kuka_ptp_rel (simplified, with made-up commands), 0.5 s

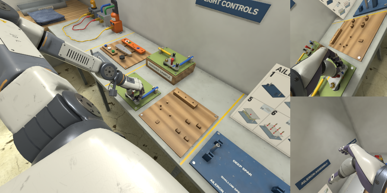R joints 33 54 23 137 28 -89 92, 478 -427 529, 94 20 -26, 29 -89 36, 96, tips 15 -12 123, 21 106 124, 4 106 125, -13 107 122, -28 104 102. L joints 22 107 -66 121 116 -6 -42, 360 426 61, 7 0 -100, -87 49 -6, 4, tips 14 -37 124, 24 -55 125, 5 -57 125, -10 -43 56, -22 -42 51. Torso joints 765. Base. Head 49 50. Camera 101 58 604, 42 49 -77, 76 -65 0

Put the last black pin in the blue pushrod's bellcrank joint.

R: PTP_REL {A1 0.05, A2 0.01, A3 -0.11, A4 -0.05, A5 -0.05, A6 0.03, A7 0.03}
L: PTP_REL {A1 -0.68, A2 -1.07, A3 -0.19, A4 -0.75, A5 -0.67, A6 0.65, A7 0.03}
L: GRIP(0.0)
